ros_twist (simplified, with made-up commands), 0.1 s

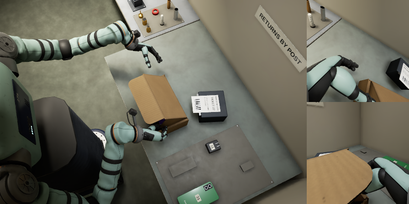R 523 -136 101, 58 42 -70, 59 -81 0, 1, tips 13 32 104, 18 47 106, 3 43 104. L 589 143 125, 23 -87 -43, -67 -46 58, 81, tips 12 7 104, 18 -86 105, 4 -86 105. Base. Camera 426 -387 1019, 10 37 -92, 94 -33 -3

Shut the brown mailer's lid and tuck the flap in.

right_twist: {linear: {x: 0.000, y: 0.000, z: 0.000}, angular: {x: 0.00, y: 0.00, z: 0.00}}
right_gripper: {position: 0.000}
right_thumb: {thumb_x: 0.000, thumb_y: 0.000, thumb_z: 0.000}
right_index: {index_x: 0.000, index_y: 0.000, index_z: 0.000}
right_middle: {middle_x: 0.000, middle_y: 0.000, middle_z: 0.000}
left_twist: {linear: {x: 0.057, y: -0.042, z: -0.002}, angular: {x: -0.58, y: 0.22, z: -0.29}}
left_gripper: {position: 0.081}
left_thumb: {thumb_x: 0.000, thumb_y: 0.000, thumb_z: 0.000}
left_index: {index_x: 0.000, index_y: 0.000, index_z: 0.000}
left_middle: {middle_x: 0.000, middle_y: 0.000, middle_z: 0.000}
cmd_vel: {linear: {x: 0.000, y: 0.000}, angular: {z: 0.00}}
